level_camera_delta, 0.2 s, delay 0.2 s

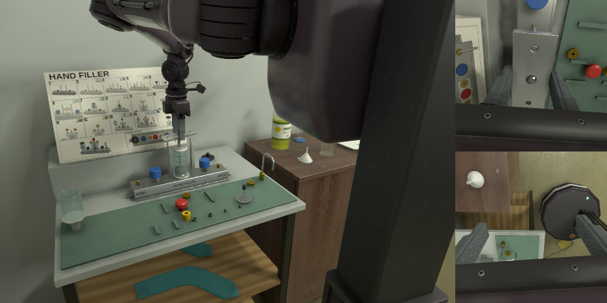R 428 169 1003, 0 100 -1, 55 -1 -84, 110. L -160 338 958, 0 100 0, 46 0 -89, 44. Camera 531, 0 39 92, 100 -1 0

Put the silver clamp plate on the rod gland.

R500500500 L500517500500500500494
